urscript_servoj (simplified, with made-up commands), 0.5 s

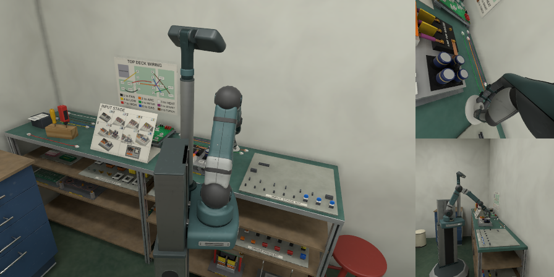R joints -77 18 113 10 -25, 184 540 158, 26 3 -96, -11 99 0, 11, tips 15 29 124, 25 56 126, 6 55 125. Torso joints 608. Base. Camera 2 -777 867, 2 89 -45, 100 0 4
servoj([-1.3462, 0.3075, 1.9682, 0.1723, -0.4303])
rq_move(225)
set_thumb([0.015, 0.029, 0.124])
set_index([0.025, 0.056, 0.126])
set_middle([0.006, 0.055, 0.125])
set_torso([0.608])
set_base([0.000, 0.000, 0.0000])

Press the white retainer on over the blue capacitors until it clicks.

servoj([-1.5399, 0.3869, 1.8704, 0.1860, -0.4306])
rq_move(255)
set_thumb([0.016, 0.040, 0.122])
set_index([0.023, 0.050, 0.124])
set_middle([0.005, 0.050, 0.123])
set_base([0.000, 0.000, 0.0002])
